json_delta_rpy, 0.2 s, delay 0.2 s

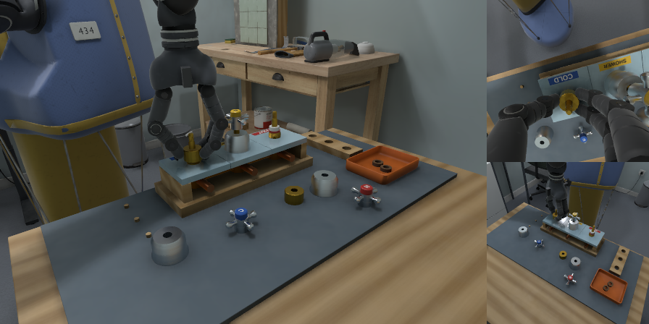R 554 -163 929, -1 0 -100, 67 74 -1, 24, tips 0 -24 176, 15 22 177, -15 22 178. Camera 941 -592 1165, -48 76 -43, 85 52 -3

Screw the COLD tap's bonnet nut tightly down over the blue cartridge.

{"arm": {"position": {"x": -0.1, "y": 0.3, "z": 0.0}, "rotation": {"roll": -0.1, "pitch": 0.0, "yaw": -5.3}, "grip": 0.06}}
